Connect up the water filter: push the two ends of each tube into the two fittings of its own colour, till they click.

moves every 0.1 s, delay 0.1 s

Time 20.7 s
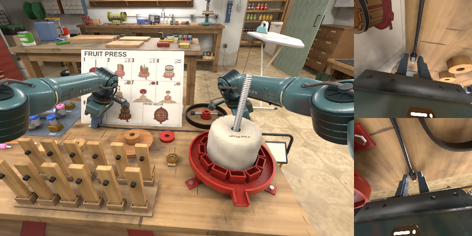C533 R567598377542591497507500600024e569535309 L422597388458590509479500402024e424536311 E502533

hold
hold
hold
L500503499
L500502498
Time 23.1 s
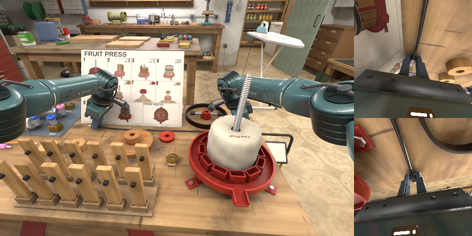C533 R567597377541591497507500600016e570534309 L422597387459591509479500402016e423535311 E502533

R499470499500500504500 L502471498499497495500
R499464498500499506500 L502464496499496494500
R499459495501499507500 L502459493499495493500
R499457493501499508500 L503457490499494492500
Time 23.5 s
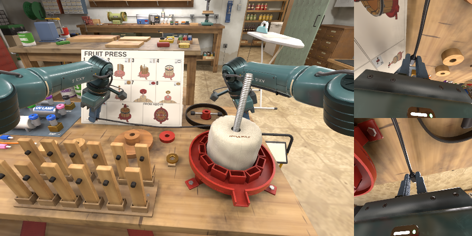C533 R566585376535594498506500600016e574526307 L423584386466594506483501401016e421529309 E502533

R499454489500499509500 L502455485499493491500
R500455486500499508500e517473487 L502456480499494492500
R501458482500499507500 L501458476499495493500
R502461479500499506500 L501461472499496494500
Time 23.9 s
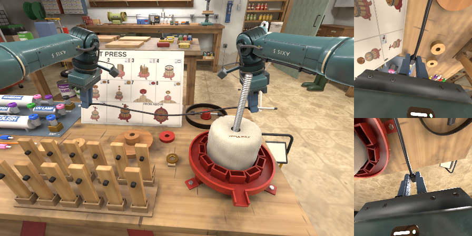C533 R566566371524597499504500600016e582515301 L423566379476597503492501400016e414519304 E502533

R502467480500500505500 L501467473499497495500
R501473483500500503500 L501474478499498496500e485484485
R501483489499500502500 L500484486
R501493495 L500493493
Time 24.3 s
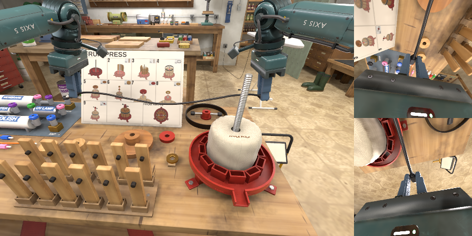C533 R567553363518598500503499600016e588509296 L423553369482598501496500400016e407513298 E502533

hold
R500500500
hold
hold
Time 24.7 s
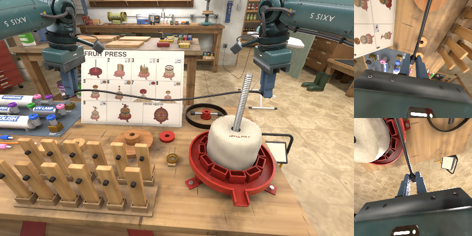C533 R567552363517598499504500600016e588509296 L423552368482598501496500400016e407513298 E502533

hold
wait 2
B500502500
B500504500
B500507500
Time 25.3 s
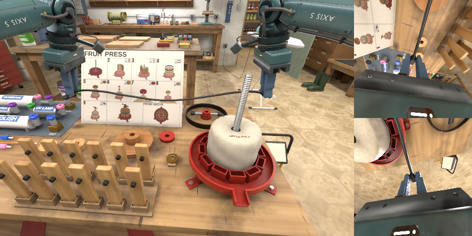C533 R567552363517598499504500600016e588509296 L423552368482598501496500400016e407513298 E502533

B500509500
B500510500
B500512500
B500514499
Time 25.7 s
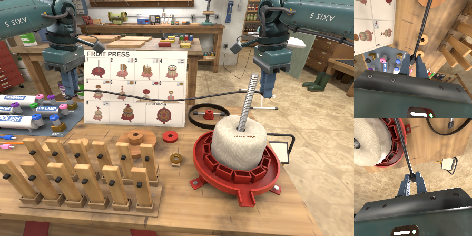C533 R567552363517598499504500600016e588509296 L423552368482598501496500400016e406513298 E502533

B501517499
B501519499
B501520500
B500522500
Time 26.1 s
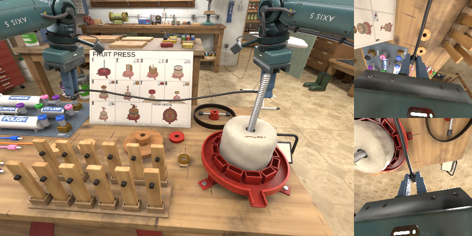C533 R567552363517598499504500600016e587509296 L423552368482598501496500400016e406513298 E502533

L500499500 B500524500
B500525499
B501527499
B501529499
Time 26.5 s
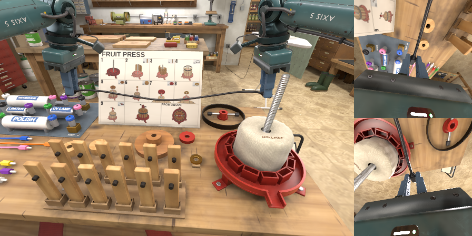C533 R567552363517598499504500600016e587509296 L423552368482598501496500400016e406513298 E502533

B501531499
B501532499
B501533499
B500534500
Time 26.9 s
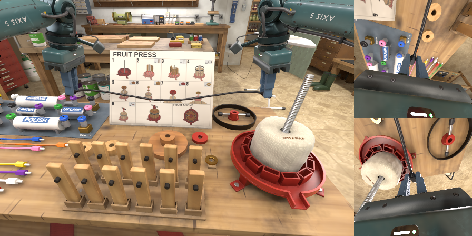C533 R567552363517598499504500600016e587509296 L423552368482598501496500400016e405513298 E502533

B500536500
B501537499
B501538499
B501539499
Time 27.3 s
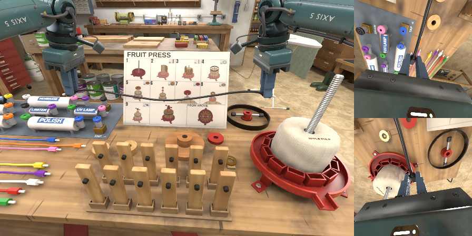C533 R567552363517598499504500600016e586509296 L423552368482598501496500400016e405513298 E502533

B501539499
B501540499
B501541499
B501542499
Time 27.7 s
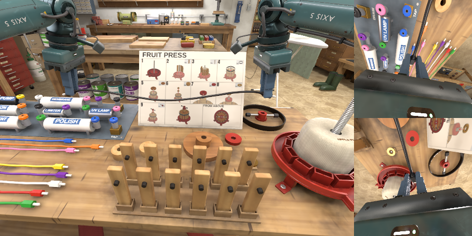C533 R567552363517598499504500600016e586509296 L423552368482598501496500400016e405513298 E502533

B501542499
B501542499
B501542499
B501542499
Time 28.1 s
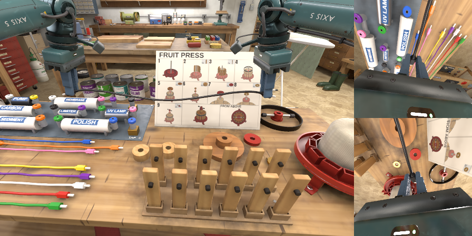C533 R567552363517598499504500600016e586509296 L423552368482598501496500400016e405513298 E502533

B501542499
B501542499
B501542499
B501542499
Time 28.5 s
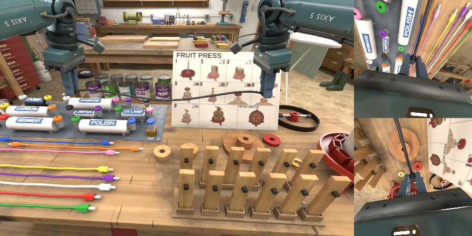C533 R567552363517598499504500600016e586509296 L423552368482598501496500400016e405513298 E502533

B501541499
B501540499
B500540499
B500539499
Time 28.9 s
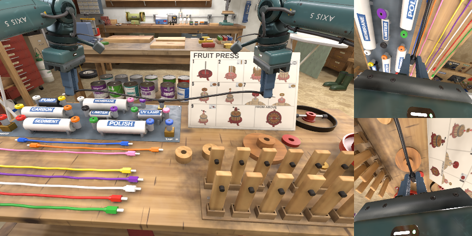C533 R567552363517598499504500600016e586509296 L423552368482598501496500400016e405513298 E502533

B501538499
B501537499
B501536499
B501535499
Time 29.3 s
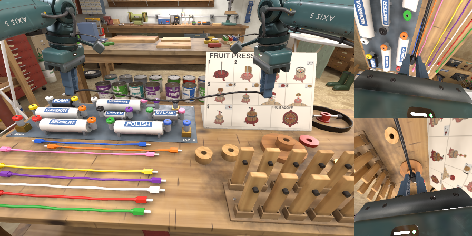C533 R567552363517598499504500600016e586509296 L423552368482598501496500400016e405513298 E502533

B501534499
B501532499
R500500500 B500531500
B500529500
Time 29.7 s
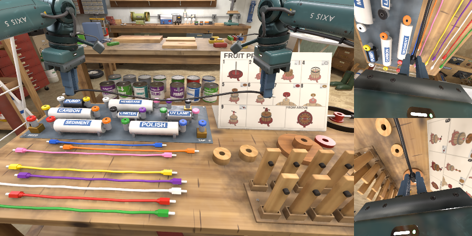C533 R567552363517598499504500600016e587509296 L423552368482598501496500400016e406513298 E502533

B500528499
B501526499
B501525499
B501522500
